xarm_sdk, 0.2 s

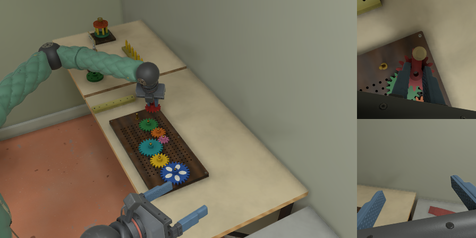R 652 -359 424, 93 37 -7, 37 -89 25, 110. L 763 386 99, 14 31 -94, 91 -41 0, 20. Base. Camera 475 -868 1121, 23 72 -65, 95 -30 1
right.set_servo_cartesian([651.5, -359.1, 424.5, 106.4, -75.2, 95.7])
right.set_gripper_position(850)
left.set_servo_cartesian([763.1, 386.1, 98.8, -180.0, -20.1, 66.0])
left.set_gripper_position(158)
base.move(0.0, 0.0, 0.0)

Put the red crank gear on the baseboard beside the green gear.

right.set_servo_cartesian([650.2, -359.2, 425.1, 106.3, -75.1, 95.8])
left.set_servo_cartesian([741.9, 390.9, 100.9, -179.9, -20.1, 76.0])
left.set_gripper_position(0)
